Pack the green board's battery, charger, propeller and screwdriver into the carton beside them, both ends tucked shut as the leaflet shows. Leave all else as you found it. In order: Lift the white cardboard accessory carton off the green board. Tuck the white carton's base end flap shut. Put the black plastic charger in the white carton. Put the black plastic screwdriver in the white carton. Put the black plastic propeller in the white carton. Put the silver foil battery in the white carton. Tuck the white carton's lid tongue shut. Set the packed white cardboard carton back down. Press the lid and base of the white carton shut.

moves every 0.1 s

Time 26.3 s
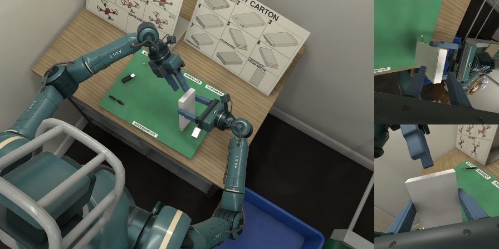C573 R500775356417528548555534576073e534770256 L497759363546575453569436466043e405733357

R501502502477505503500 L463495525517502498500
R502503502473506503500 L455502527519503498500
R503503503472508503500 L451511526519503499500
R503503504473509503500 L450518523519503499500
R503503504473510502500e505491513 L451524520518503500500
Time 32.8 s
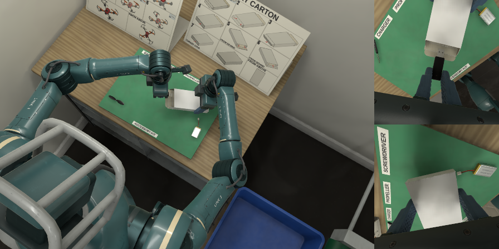C573 R511796365464593499502500400073e534748290 L480774366494600500502500400017e409728358

hold
hold
hold
L499505501500500502500
L499510502500500504500
L499512502500501504500
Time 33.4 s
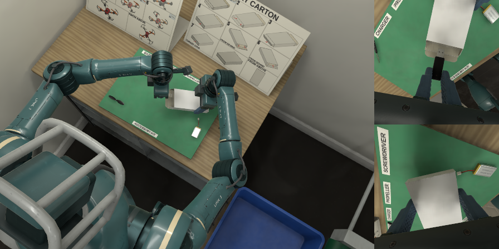C573 R511796365464593499502500400073e534748290 L480776366490600500502500400017e410728358

L500511502500501504500
L504510501500500500500
L510510500500500496500
L512510500500500494500
L512509500500500493500
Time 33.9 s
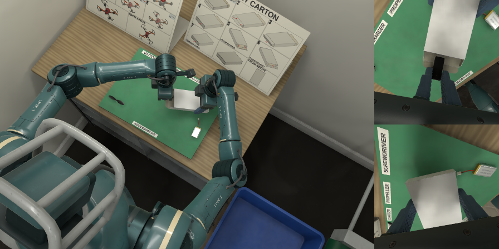C573 R511796365464593499502500400073e534748290 L484782367494600500501500400017e412730356

L512509500500500493500
L511509500500500494510
L507505500500500497507
hold
hold
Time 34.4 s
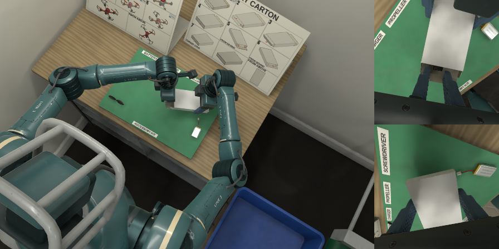C573 R511796365464593499502500400073e534748290 L487785367501600500501500400024e412732355

hold
hold
L499497500
L497493501500500499500
L493485504501499497500
R500500500500500501500 L489479509501498495514
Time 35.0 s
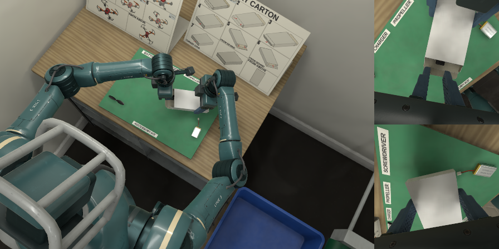C573 R511796365464593499502500400073e534748290 L485780368504600501502501400024e410731357

R501498500500500505500 L484478518501497492500
R502496500500500510500 L480481528501496490500
R503496500500500512500 L477491539502495488500
R503496500500500513500 L477501546502495488500
R503496500500500513500 L478511549501496488500
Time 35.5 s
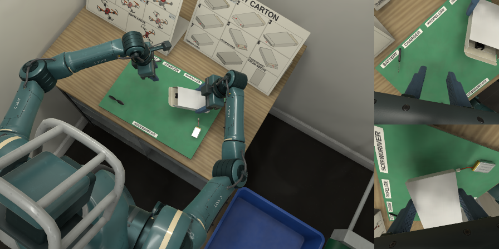C573 R512795365446584499502500400073e534748290 L474775387524597505510502401038e391730360

R503497501500500512500 L480519550501496488500
R501498501500500507500 L482527546501495488500
R500499500 L484530543501495488500
L488531535501496489500
R500501500500500499500 L492529526502497490500
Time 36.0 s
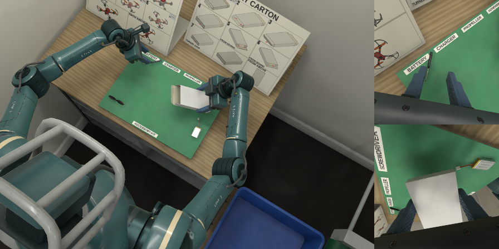C573 R513794365439579499502500400073e534747291 L465790410544589508518500402038e383737357

R499502500500500494500 L496522515501497492500
R497504500500500487500 L498514508501498495500
R496504500500500484500 L500506503
R497504499500500486500 L500502500
R499503499500500492500 L500501500500500500500
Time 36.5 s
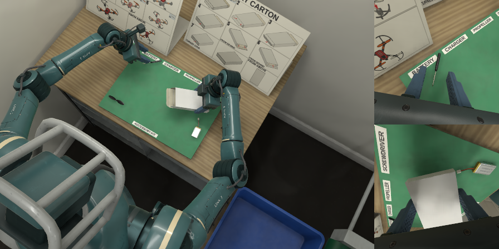C573 R511796365458591499502500400073e534748290 L464795413549586511520500402038e383741356

hold
hold
R500500501500500500500
hold
L501500500500500500486
L502504500
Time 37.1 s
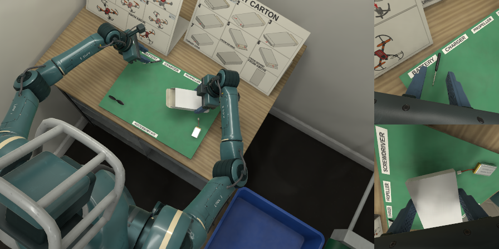C573 R511796365459591499502500400073e534748290 L464795413549586510520500402032e383741356

L504510500
L507518499500501500500
L509522499500501500496
L508521500
L506517501
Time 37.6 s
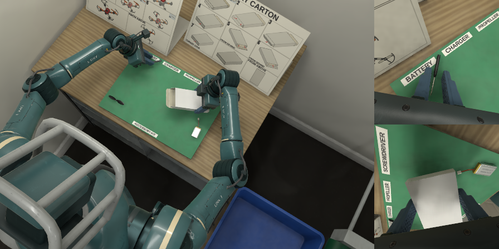C573 R511796365459591499502500400073e534748290 L468804413549586510519500402020e389744354

L504512500
L502507500
L501504500500500500480
hold
hold
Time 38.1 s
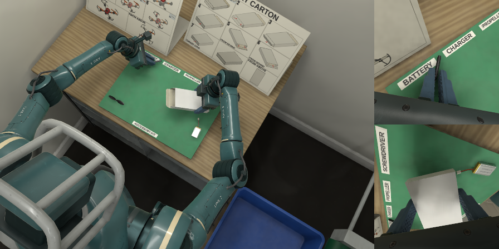C573 R511796365459591499502500400073e534748290 L469806413550586510520500402007e392744354

R500500500
hold
hold
hold
L499499499500501502500
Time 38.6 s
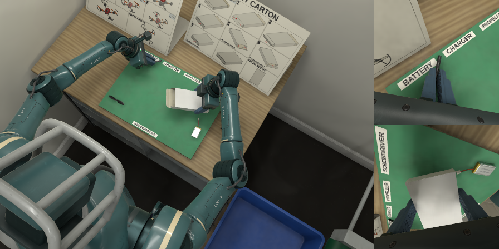C573 R511796365459591499502500400073e534748290 L469806413549586510519500402006e392744354

L497492497500501504500
L495478491499501506500
L493466484499502509500
L494460474499503512500
L496458466499503514500
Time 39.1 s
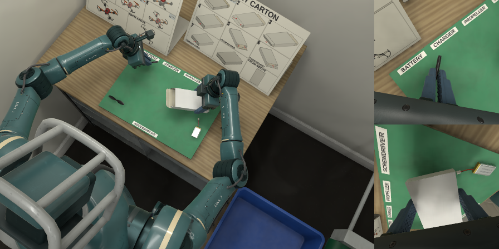C573 R511796365459591499502500400073e534748290 L466791404535593508516503401006e385738357

L500460459499503515500
L505464454498503514500
L511470449497504514500
L515474448497504515500e528490503
L520480449498504516500
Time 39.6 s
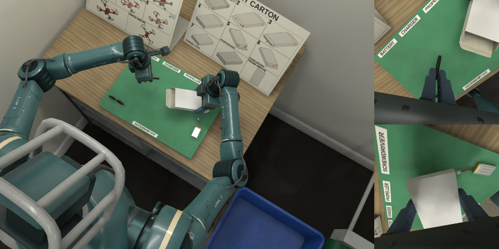C573 R511796365459591499502500400073e534748290 L471775378509599504509503400006e391730360

L524484451498504516500
L525490458497504516500
L523495467497503514500e547481493
L518499480498502511500e534481493
L512500490499502507500e523487494
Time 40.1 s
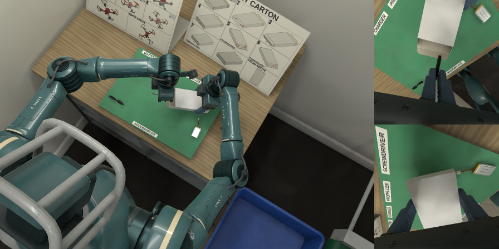C573 R511796365459591499502500400073e534748290 L483771361484599500503500400006e415722357

L506500495e512497496
Le503500499
hold
hold
L499507500
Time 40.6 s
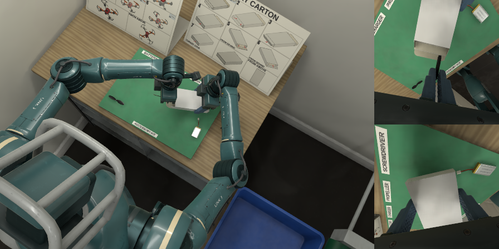C573 R511796365459591499502500400073e534748290 L483771360483599500502500400006e418721356

L499513500500500499500
L499516500500501498500
L500516500500501498500
L505514500500500496500
L510511500500500493500
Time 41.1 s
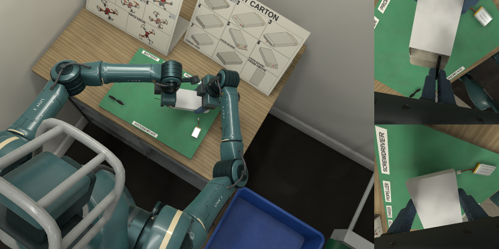C573 R511796365459591499502500400073e534748290 L485780360488599500501500400006e416725356

L512510500500500492500
L511510500500500492510
L506507500500500495507
L502502500
hold
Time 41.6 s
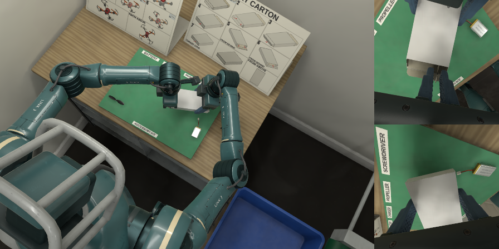C573 R511796365459591499502500400073e535748290 L488783360497600500501500400013e415728356

hold
hold
L499496500
L497491500
R500500500 L490484501499502497500
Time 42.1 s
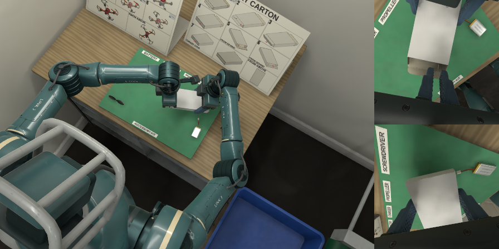C573 R511796365459591499502500400073e534748290 L487780360498600500500500400013e414727356

R500500500500500501500 L482478502498505495529
R501498500500500506500 L469478506496508492500
R503497500500500511500 L459482508495511490500
R504496500500500514500 L450493511495512489500
R503496500500500514500 L445504512495511488500
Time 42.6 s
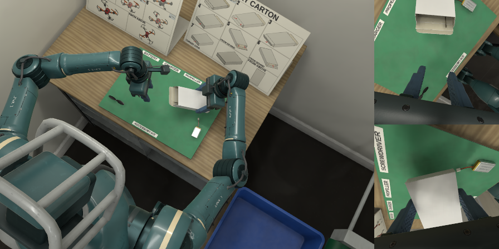C573 R512794365444583499502500400073e534747291 L467772364515599492482495402042e388726361

R502498500500500508500 L444514513496510488500
R500499500 L446520513497510489500
R500499500500500500500 L449526513497511489500
R500500500500500499500 L453531512497511488500
R499502500500500494500 L461533510498510487500
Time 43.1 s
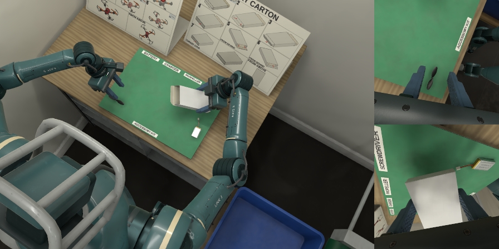C573 R512794365441581499502500400073e534747291 L439785371534592482462496408042e354731351

R498504500500500489500 L471531508499509488500
R497505500500500486500 L482524505499507492500
R497505500500500486500 L491516502499505495500
R497505500500500486500e497503500 L497508501
R498504500500500487500
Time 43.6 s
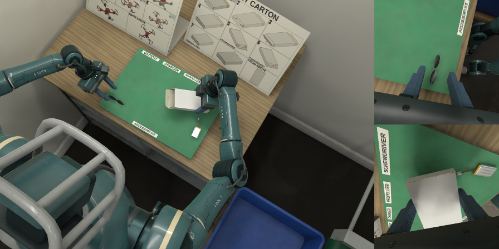C573 R511797365464593500502500400073e534748290 L432795373543587477453499412042e346734346

R498502500500500492500
hold
hold
L501505499500501499486
L502511498
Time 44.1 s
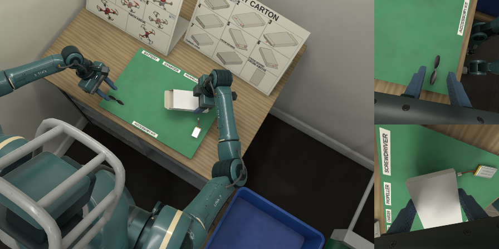C573 R511797365468595500502500400073e534748290 L432796373543587476452500412035e346734346

L504517498500502500500
L505522497500503501494
L505521497
L503517498501501500500
L502511498
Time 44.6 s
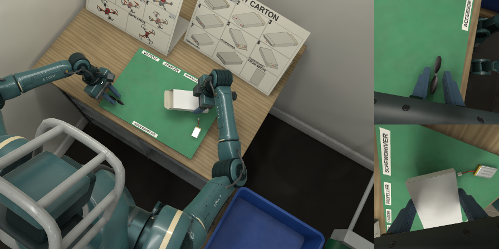C573 R511797365468595500502500400073e534748290 L435806371542588475449500414024e350739346

L502506499500500500500
L501503500
hold
hold
L500501500500500500483
hold
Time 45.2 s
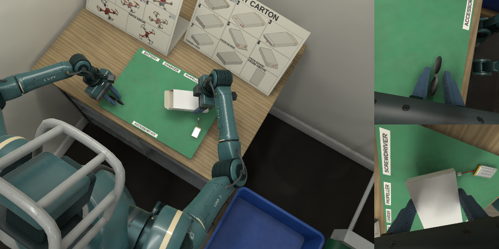C573 R511797365468595500502500400073e534748290 L435807371542587475449500414022e350739346

hold
hold
L500501499
hold
hold
L501496499500499501500
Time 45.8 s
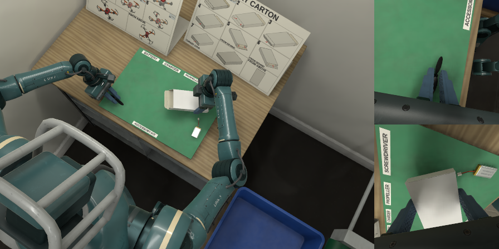C573 R511797365468595500502500400073e534748290 L435807371542587476449500414011e350739346

L502490499500498503500
L506479500500496506500
L512470498500494508500
L520464496501492510500
L526461494502491512500
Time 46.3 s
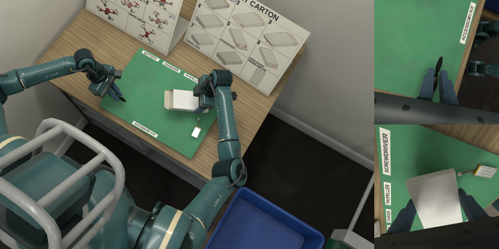C573 R511797365468595500502500400073e534748290 L440794370533592480458495409011e354735350

L533463492502490513500
L540468491502490513500
L544474490503490513500
L546478490504489512500
L546483490505488513500
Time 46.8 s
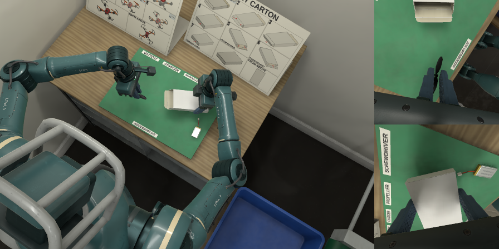C573 R511797365468595500502500400073e534748290 L462778365513599489478492403011e380730360

L544489490505487513500
L539494492506487512500
L529498494506489510500
L518500497504493507500
L509501499502496505500
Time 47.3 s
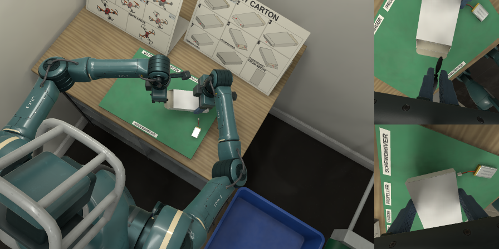C573 R511797365468595500502500400073e534748290 L480775361493600499500499400011e408725359

L504501500501498502500
hold
hold
L499500500500500500500
L500501500
L500508500
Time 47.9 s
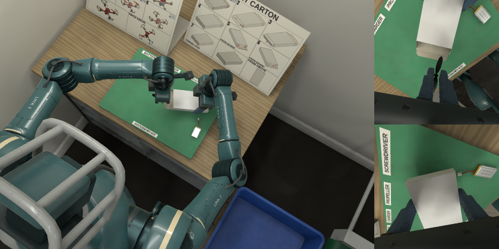C573 R511797365468595500502500400073e534748290 L481775361492600500502500400011e410725358

L500515499500500499500
L500518500
L502518500500500498500
L506515500500500496500
L510510500501500494500
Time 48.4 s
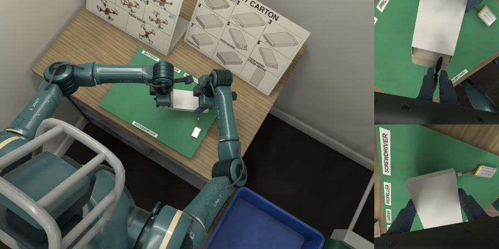C573 R511797365468595500502500400073e534748290 L482784361495600500502500400011e410729357

L512508500501500494500
L512508500500500494510
L507505500500500496506
L502501500
hold
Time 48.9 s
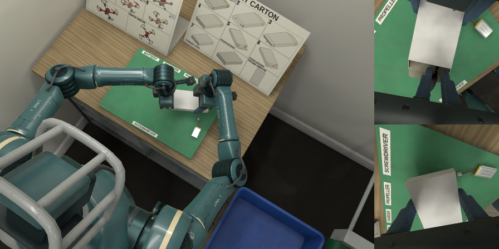C573 R511797365468595500502500400073e534748290 L486787361503600501502501400017e410731357

hold
hold
hold
hold
hold
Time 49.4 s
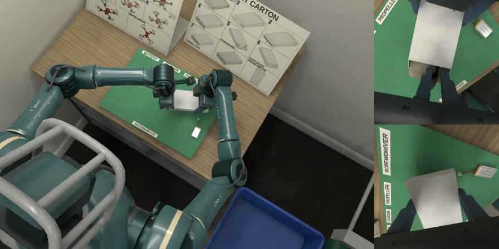C573 R511797365468595500502500400073e534748290 L487787361503600501502501400017e410731357

hold
hold
hold
hold
hold
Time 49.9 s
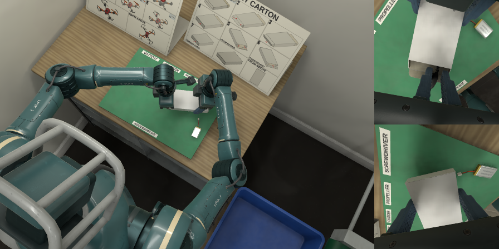C573 R511797365468595500502500400073e534748290 L486787361503600501502501400017e410731357

hold
hold
hold
hold
hold
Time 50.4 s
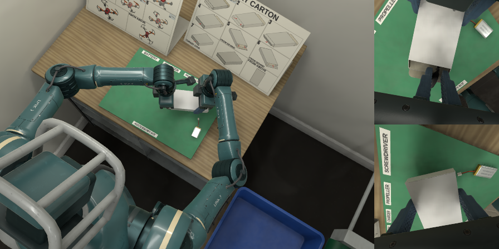C573 R511797365468595500502500400073e534748290 L486787361503600501502501400017e410731357

hold
hold
hold
hold
hold
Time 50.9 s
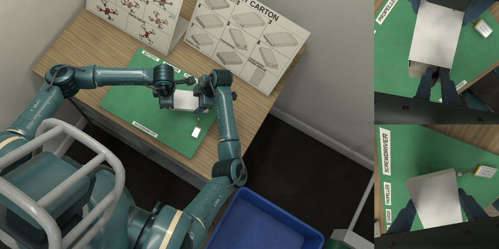C573 R511797365468595500502500400073e534748290 L486787361503600501502501400017e410731357

hold
hold
hold
hold
hold
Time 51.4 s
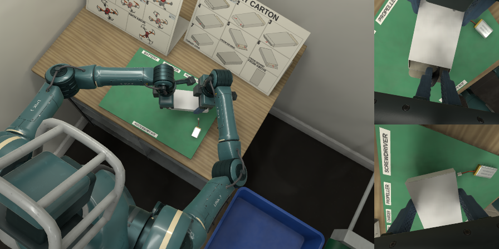C573 R511797365468595500502500400073e534748290 L486787361503600501502501400017e410731357

hold
hold
hold
hold
hold
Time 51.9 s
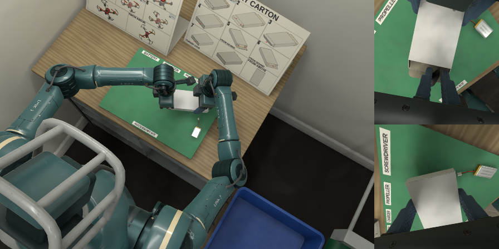C573 R511797365468595500502500400073e534748290 L486787361503600501502501400017e410731357

hold
hold
hold
hold
hold
hold
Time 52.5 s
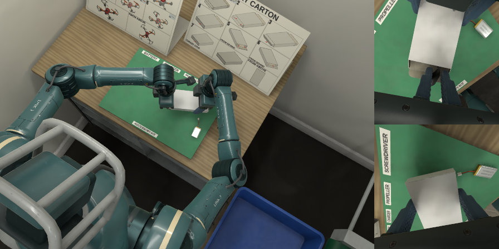C573 R511797365468595500502500400073e534748290 L486787361503600501502501400017e410731357

hold
hold
L499497500
L497493500
L493487499501497499500
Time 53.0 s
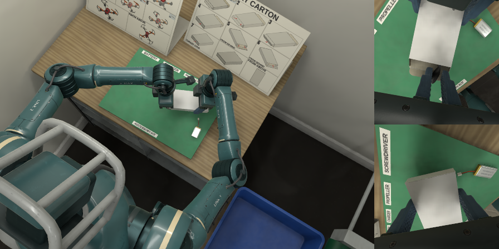C573 R511797365468595500502500400073e534748290 L486785361503600501502501400017e409731357

R500500500500500501500 L490482498502493499540
R501498500500500506500 L488479494504489498500
R502496500500500512500 L490479490506484496500
R503495499500500514500 L496484484507479495500
R503495500500500514500 L504492478507477494500
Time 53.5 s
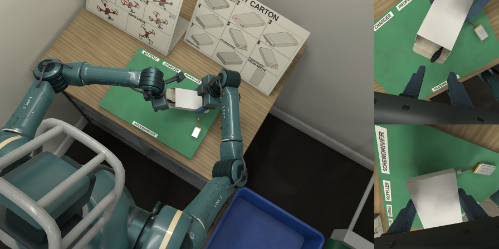C573 R511795365455589499502500400073e534748290 L481775357508599511527508404046e402728359

R504496500500500515500 L513501472507476492500
R503496500500500514500 L521509470507476491500
R502498500500500508500 L529515469507476491500
L533521470507476490500
L534526473506477489500
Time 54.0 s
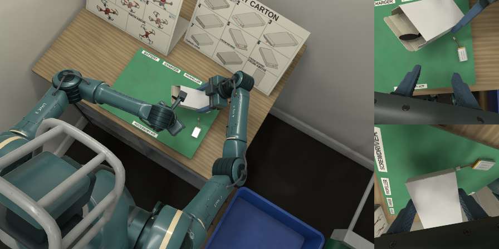C573 R513794365439579499502500400073e534747291 L494781341515594529568511427057e416736353

L534528477505478488500
R499501500500500495500 L530526483505481489500
R497503500500500490500 L524522489504484490500e521505483
R497504500500500487500 L516516495503489493500e514500490
R497504500500500487500 L509509499502494496500e507501494
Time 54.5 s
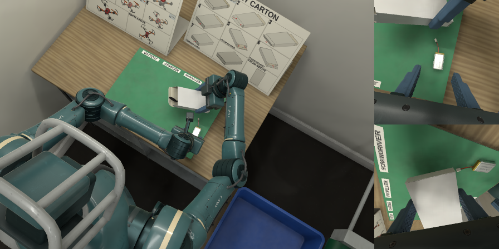C573 R512795365450586499502500400073e534748290 L508793333520588543589502454057e429742342

R498504500500500488500 L503505499
R498504500500500489500 L501501500500499499500
R498502500500500493500
R499500500
hold
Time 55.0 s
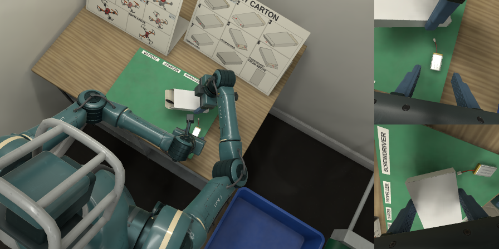C573 R511796365464593499502500400073e534748290 L509794333521587544590500456057e430743341

hold
R498497500500500508500
R496495500500500515500
R496495500500500518500
R496495500500500519500
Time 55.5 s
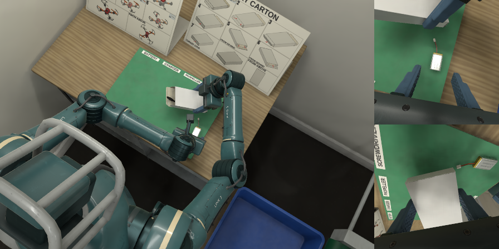C573 R509795365444583499502500400073e534748290 L509794333521588544590500456057e430743341

R496495500500500519500
R496495500500500517500
R497496500500500510500
hold
R500500500
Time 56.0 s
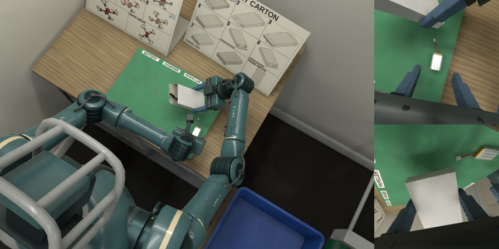C573 R508793365429570499502500400073e532748292 L509794333521588544590500456057e430743341

R501501500500500499500
R502502500500500493500
R503504500500500485500
R504505500500500482500
R504505500500500482500
